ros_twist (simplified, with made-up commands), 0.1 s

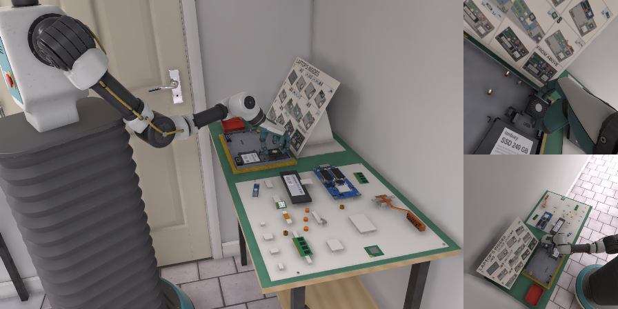R 599 -265 35, 0 -2 -100, 87 -49 1, 45, tips 15 18 124, 24 78 125, 6 78 125, -10 43 56, -22 42 51. Base. Camera -256 -1098 642, 55 70 -46, 76 -65 -7

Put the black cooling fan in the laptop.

twist: {linear: {x: -0.001, y: 0.001, z: -0.005}, angular: {x: 0.00, y: 0.00, z: 0.00}}
gripper: {position: 0.031}
thumb: {thumb_x: 0.000, thumb_y: 0.000, thumb_z: 0.000}
index: {index_x: 0.000, index_y: 0.000, index_z: 0.000}
middle: {middle_x: 0.000, middle_y: 0.000, middle_z: 0.000}
ring: {ring_x: 0.000, ring_y: 0.000, ring_z: 0.000}
little: {little_x: 0.000, little_y: 0.000, little_z: 0.000}
cmd_vel: {linear: {x: 0.000, y: 0.000}, angular: {z: 0.00}}
